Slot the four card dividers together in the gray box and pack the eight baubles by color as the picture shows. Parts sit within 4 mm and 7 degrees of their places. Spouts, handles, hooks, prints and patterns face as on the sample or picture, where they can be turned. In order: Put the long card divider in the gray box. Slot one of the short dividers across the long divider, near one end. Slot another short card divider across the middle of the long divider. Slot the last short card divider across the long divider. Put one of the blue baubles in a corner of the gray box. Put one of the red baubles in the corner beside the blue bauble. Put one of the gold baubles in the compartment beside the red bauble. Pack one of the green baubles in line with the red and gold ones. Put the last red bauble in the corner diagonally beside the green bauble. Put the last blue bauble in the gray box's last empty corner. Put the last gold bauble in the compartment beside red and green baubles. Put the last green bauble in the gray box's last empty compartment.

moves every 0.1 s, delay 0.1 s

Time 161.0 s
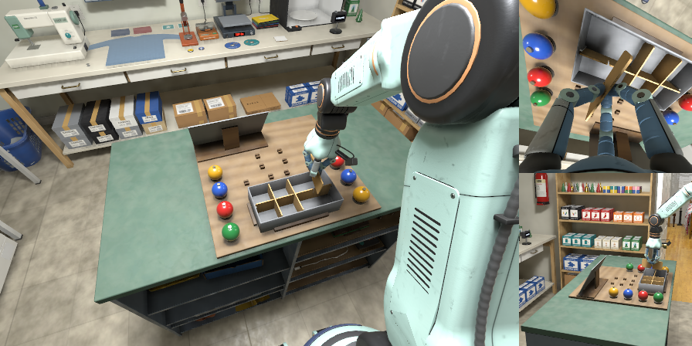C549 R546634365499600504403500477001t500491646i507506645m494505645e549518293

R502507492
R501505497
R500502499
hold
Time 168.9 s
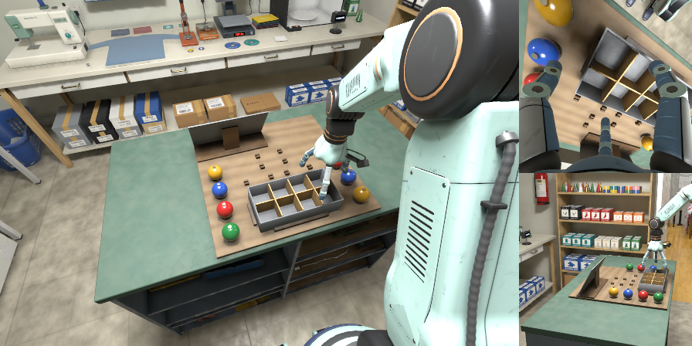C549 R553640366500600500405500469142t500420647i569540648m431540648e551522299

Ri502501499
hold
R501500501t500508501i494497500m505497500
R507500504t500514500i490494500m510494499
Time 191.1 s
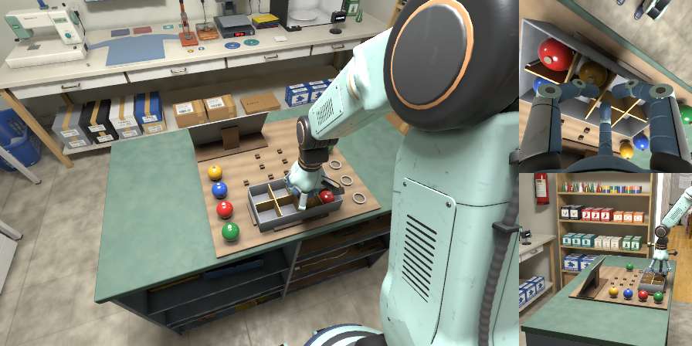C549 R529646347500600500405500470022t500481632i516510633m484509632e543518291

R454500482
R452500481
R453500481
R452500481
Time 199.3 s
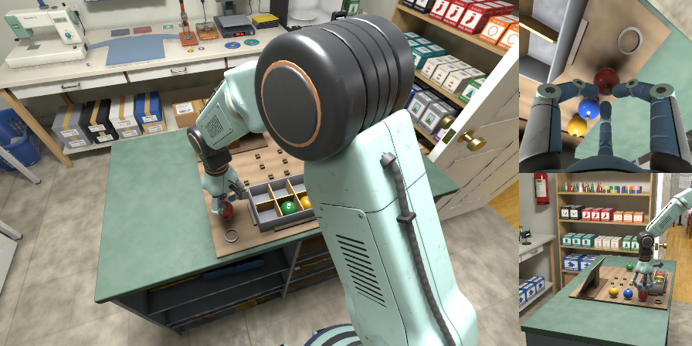C549 R478649347501600500405501470022t500481633i516510633m484510633e519529298

R500502500
hold
hold
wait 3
R500504500t500506500i496497500m505497500
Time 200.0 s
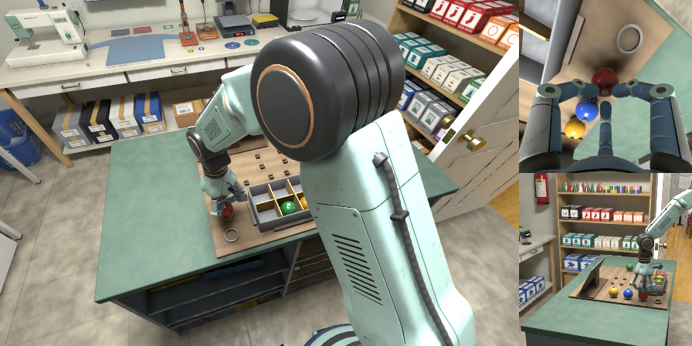C549 R478650347500600500405500470022t500481633i516510633m484510633e519529298

R500507501
R500506501t500505500i495497500
Rt500505500i495497500m505497500
Rt500504500i495498500m505497500
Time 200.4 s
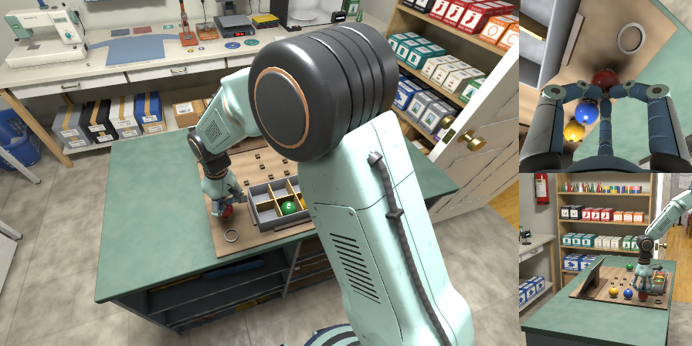C549 R478652348500600500405500470010t500488633i511506633m489507633e518530299

Rt500505500i495497500m505497500
Rt500501499i499499499m501499499
R500500500t500503497i496497496m504497496
R500497500i495497495m505497495
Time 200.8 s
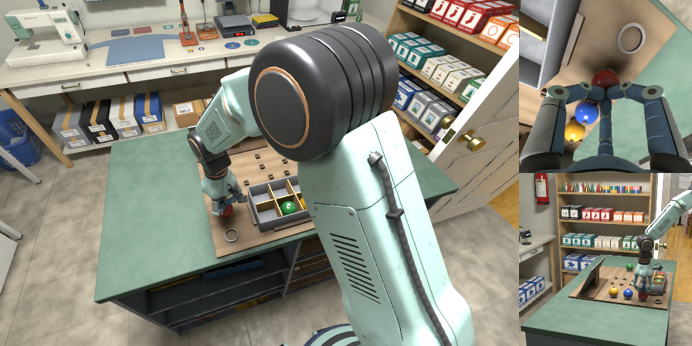C549 R478652348500600500405500470006t500489633i510505634m491505634e518530299

R500490500
R500481500t500504497
R502473500i494497496m505497496
R510466503t500505497m506496496
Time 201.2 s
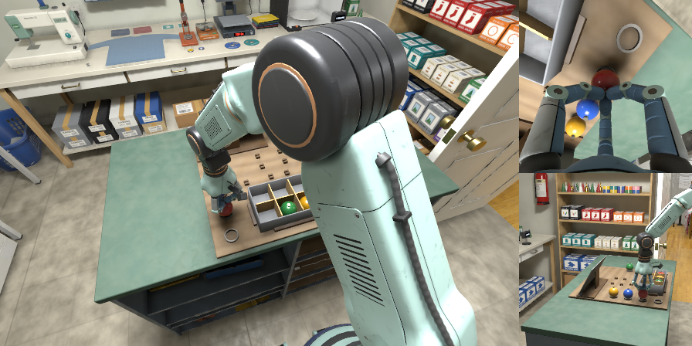C549 R478646347500600500405500470005t500489633i509505633m492505632e521527295

R520464508t500505496i493496495m507496495
R533476512t500506496i492495494
R543489516m508495494
R546498517
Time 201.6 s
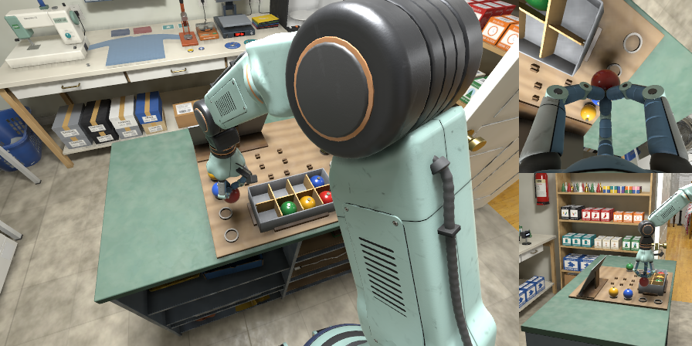C549 R489634351500600500405500470005t500490633i509505633m492505633e530521292

R542503516500500500500
R530511510
R519518506t500507495i491494493
R508518503
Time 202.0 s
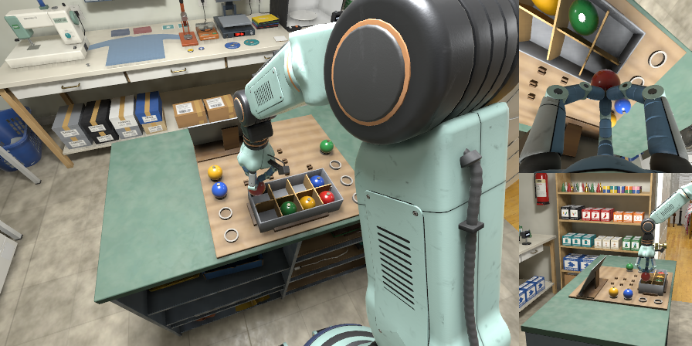C549 R504637357500600500405499470005t500490633i509505633m492505633e534522295

R502514501
R500507500
hold
hold
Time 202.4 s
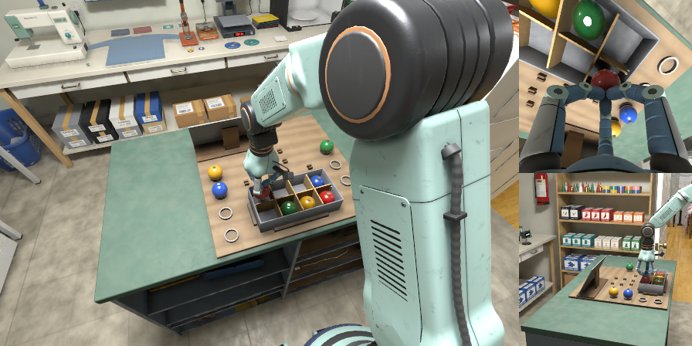C549 R506642358500600500405500470005t500490633i509505633m492505633e533523297

hold
R499507500
R500514500
R500517500
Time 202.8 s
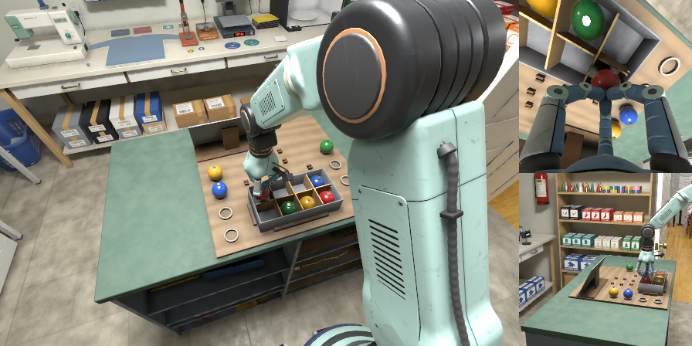C549 R506646357500600500405500470005t500490633i509505633m492505633e533524298

R500516501
R500514500
R500509500
R500504500
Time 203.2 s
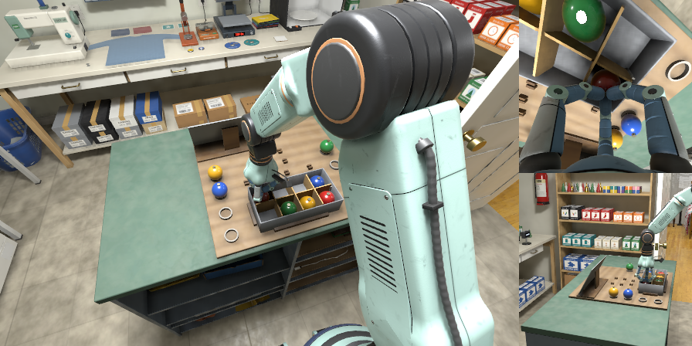C549 R506651358500600500405500470005t500490633i509505633m492505633e531527301

hold
hold
Rt500504497i496497497m504498497
Rt500501500i499500500m501500500
Rt500498500i502501500m498501500
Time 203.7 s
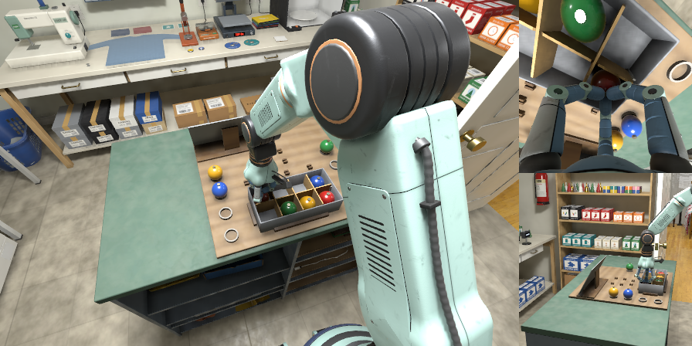C549 R506651358500600500405500470005t500490633i509505633m492505633e531527302

Rt500495500i504502500m496502500
Rt500492500i507504500m492504500
hold
hold
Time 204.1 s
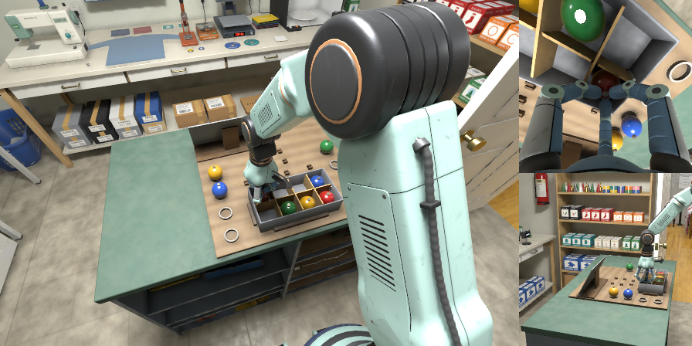C549 R506651358500600500405500470018t500482633i515508633m485508633e531527302

hold
hold
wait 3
R496493501500501500500
R489486503
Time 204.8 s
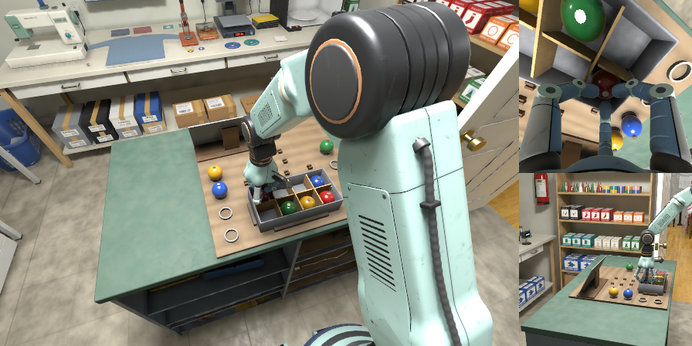C549 R505650358500600500404500470022t500481633i516509633m484509633e531527301

R474487506500500500500
R460494510500499500500
R450499513
R448500513500499500500
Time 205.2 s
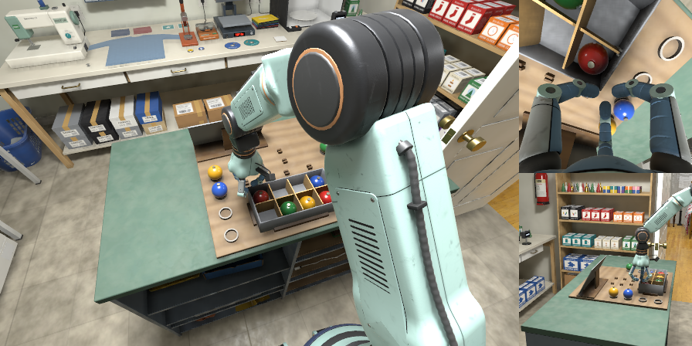C549 R490646362500600500405500470022t500481633i516509633m484509633e525530303

R453503512
R461506510
R475509506
R489509503
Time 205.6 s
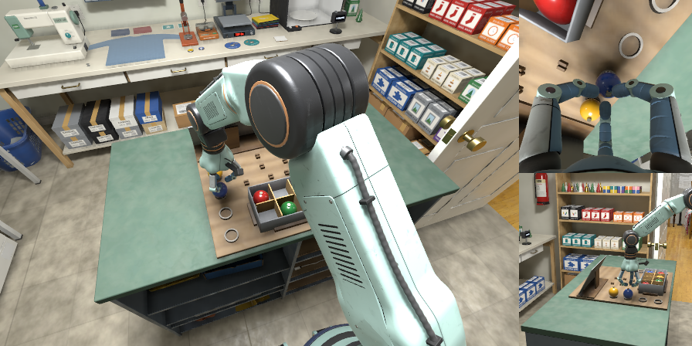C549 R473649366501600499405501469022t500481633i516509633m484509633e516539307

R497506501
hold
hold
hold
R500500500
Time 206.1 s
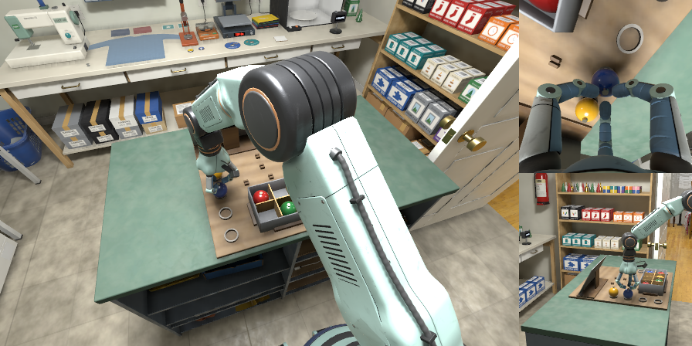C549 R472650366500600500405500469022t500481633i516509633m484509633e515540307

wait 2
R500504500t500506500i495497500m505498500
R500507500
R500506500t500505500i495497500m505498500
Rt500505500i495497500m505497500
Rt500504500i495497500m504497500
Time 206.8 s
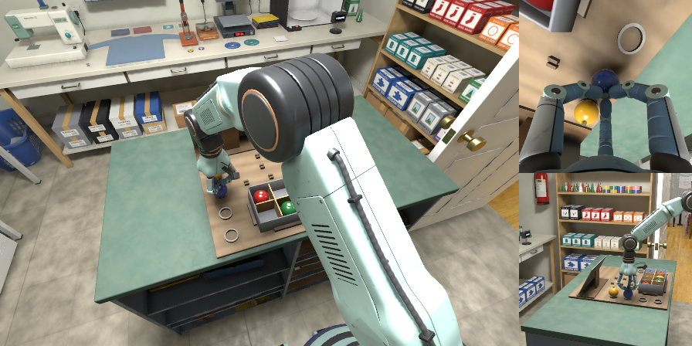C549 R472652366500600500405500469010t500487633i511506633m488507633e514541308

Rt500499500i495497500m505497500
Rt500501499i498499499m501499499
R500500500t500504497i496498496m504498496
R500496500t500505497i495498496
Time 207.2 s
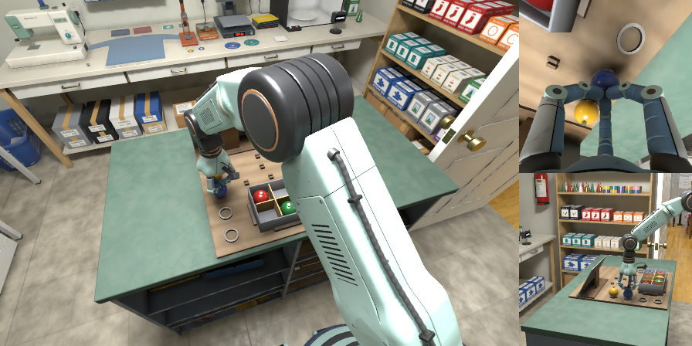C549 R472652366500600500405500469005t500489633i509505633m491505633e515541308

R500490500m504498497
R500479500m505497497
R502470499t500504497i495496496m505496496
R512465493t500505497m506496496
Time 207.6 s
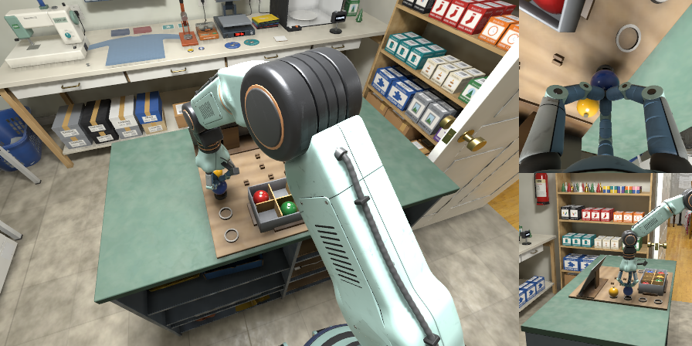C549 R473642365500600500405500469005t500489633i508505633m491505633e517537305

R524466485i494496495m507496495
R535477478t500506496i493495494m507495494
R543491473
R546499472t500507495i492495493m508495493
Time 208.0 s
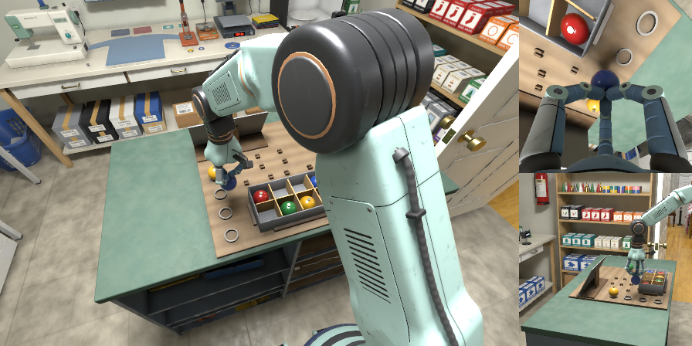C549 R489634356500600500405500469005t500489633i508505633m491505633e527524296

R546500472
R544500472
R541502474
R531510480
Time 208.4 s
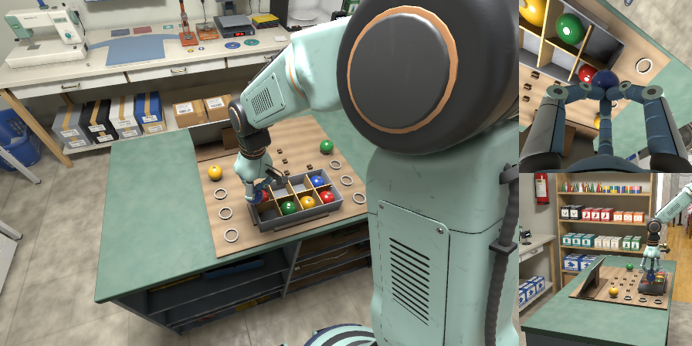C549 R505634345500600500405500469005t500489633i508505632m491505632e537516286

R519517488
R509518494
R503514498
R500508500
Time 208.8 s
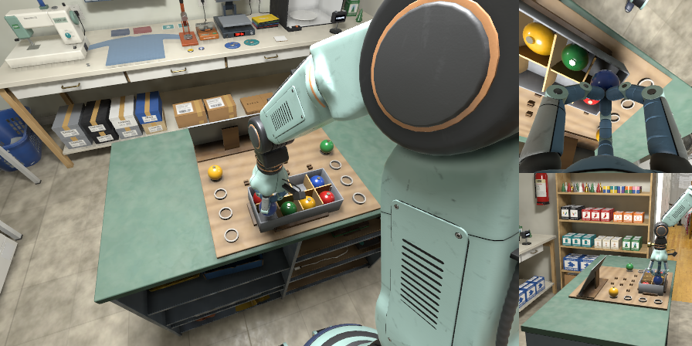C549 R511641342500600500405500469005t500489633i508505632m491505632e537516287

hold
hold
hold
R500507500i493494494m508494494
R501514500
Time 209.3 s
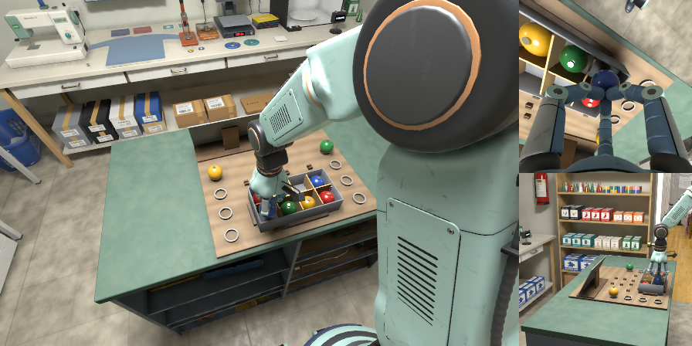C549 R511643342500600500405500469005t500489633i508505632m491505632e537517288

R501517500
R500516501
R500513500
R500509500
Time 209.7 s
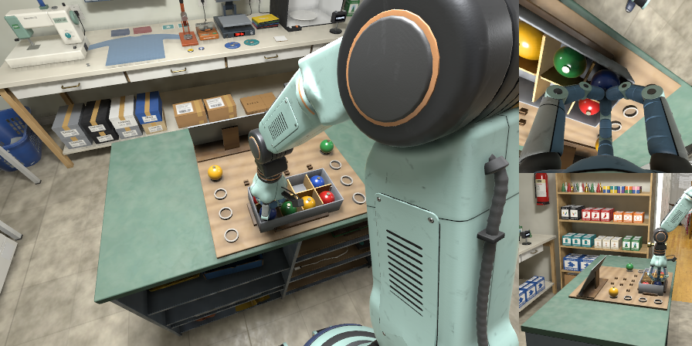C549 R511650342500600500405500469004t500489633i509505632m491505633e535520292

R500505499
hold
R500500500
hold
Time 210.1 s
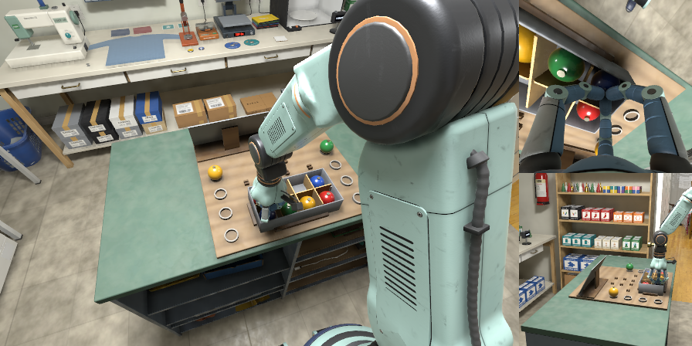C549 R511651342500600500405500469004t500489633i509505632m491505633e534520293

Rt500506496i495495495m506496495
Rt500502499i498498499m502498499
Rt500499500i501501500m499501500
Rt500496500i503502500m497502500
Rt500494500i505503500m495503500
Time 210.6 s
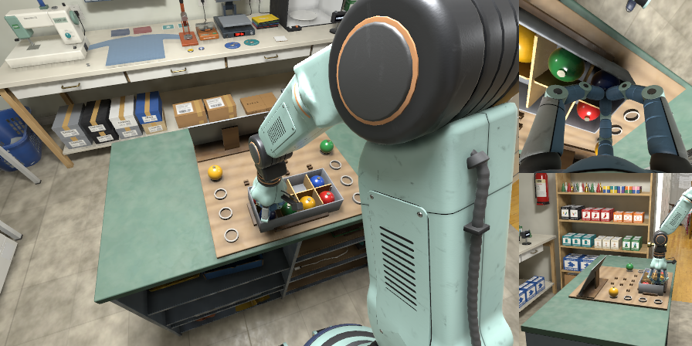C549 R511651342500600500405500469009t500487633i510506632m490506633e534520293

Rt500493500i507504500m493504500
hold
hold
hold
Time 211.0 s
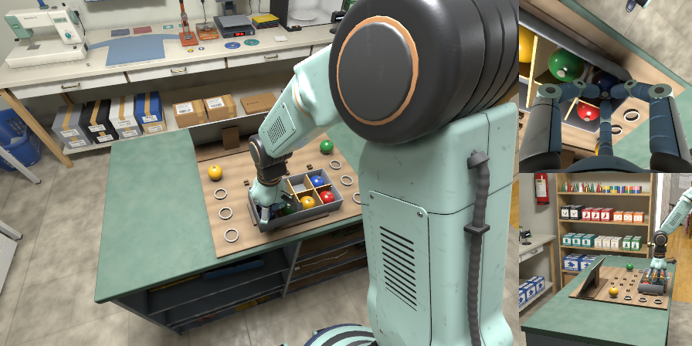C549 R511651342500600500405500469022t500481633i516509632m484510633e534520293

hold
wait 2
R498493502500499500500
R495486505500498500500
R485487514500500500500
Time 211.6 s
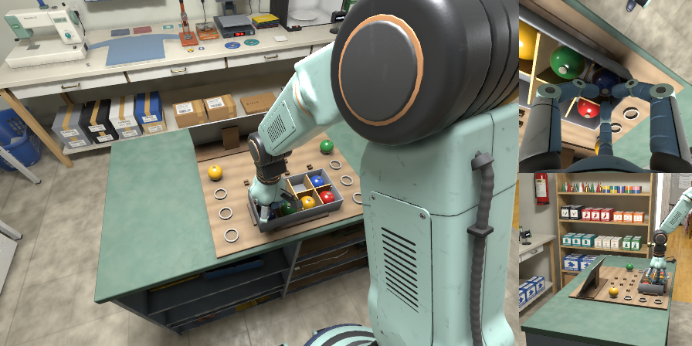C549 R510648343500600500405500468022t500481633i516509633m484510633e535520292

R475493525
R467498532500501500500
R464500535
R463500536
